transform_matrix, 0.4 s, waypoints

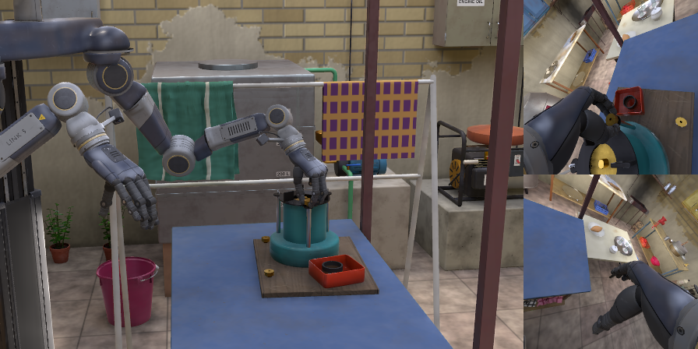R 462 -204 331, 0 0 -100, 100 0 0, 96, tips 15 -12 123, 21 106 124, 4 106 125, -13 107 122, -28 104 102. L 547 425 201, -1 1 -100, -97 22 1, 17, tips 15 -31 124, 23 -62 124, 6 -64 125, -9 -40 58, -21 -39 53. Base. Camera 1268 -1162 735, -46 85 -26, 88 48 -1
right matrix: 0.000 1.000 -0.001 0.462 1.000 0.000 0.001 -0.204 0.001 -0.001 -1.000 0.331; gripper: 0.096; thumb: 0.015 -0.012 0.123; index: 0.021 0.106 0.124; middle: 0.004 0.106 0.125; ring: -0.013 0.107 0.122; little: -0.028 0.104 0.102
left matrix: -0.224 -0.975 -0.007 0.547 -0.975 0.224 0.006 0.425 -0.004 0.008 -1.000 0.201; gripper: 0.017; thumb: 0.015 -0.031 0.124; index: 0.023 -0.062 0.124; middle: 0.006 -0.064 0.125; ring: -0.009 -0.040 0.058; little: -0.021 -0.039 0.053
base: 0.000 0.000 0.000

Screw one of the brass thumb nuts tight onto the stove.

right matrix: 0.000 1.000 -0.001 0.463 1.000 0.000 0.000 -0.204 0.000 -0.001 -1.000 0.331
left matrix: -0.877 -0.480 -0.005 0.547 -0.480 0.877 0.003 0.426 0.003 0.006 -1.000 0.201; gripper: 0.002; thumb: 0.015 -0.042 0.121; index: 0.023 -0.059 0.124; middle: 0.006 -0.058 0.123; ring: -0.010 -0.041 0.057; little: -0.021 -0.040 0.052
